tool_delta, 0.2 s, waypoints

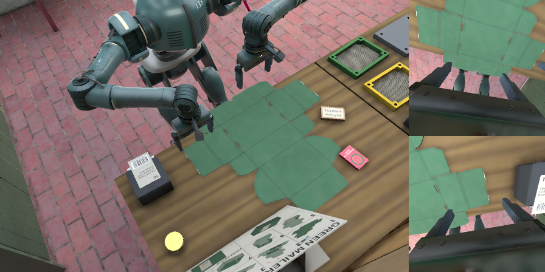R -110 827 523, 0 100 0, -83 0 -55, 110. L 96 746 705, 0 100 0, -82 0 -57, 110. Base. Camera 957, -8 84 54, 100 9 0

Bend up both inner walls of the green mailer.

R506497511501499500500 L509466518499500500500 B500500500
